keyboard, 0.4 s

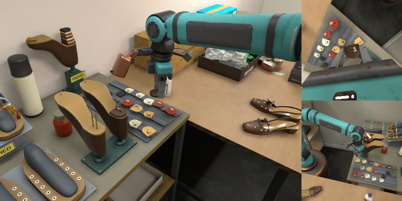R 44 447 704, 0 100 1, 22 1 -98, 45. Base. Camera 622, 2 57 82, 100 -3 0

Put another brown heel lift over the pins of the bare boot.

> a35 r52 s29 q33 x9
